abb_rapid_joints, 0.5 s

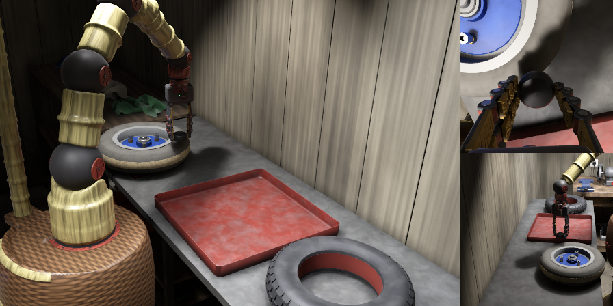R joints -19 18 20 90 0 51 -39, 596 193 160, 0 0 -100, 85 -53 0, 52. Torso joints 250. Base. Camera -600 -960 849, 72 55 -42, 62 -78 3
MoveAbsJ [-18.6,18.3,19.5,90.4,0.4,51.4,-39.3], vmax, fine, tool0;
g_MoveTo 51.9;
Set_torso [250.3];
Set_base [0.0,0.0,0.0];

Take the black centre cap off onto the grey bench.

MoveAbsJ [-10.5,17.8,21.0,92.0,-0.3,48.9,-47.0], vmax, fine, tool0;
g_MoveTo 42.8;
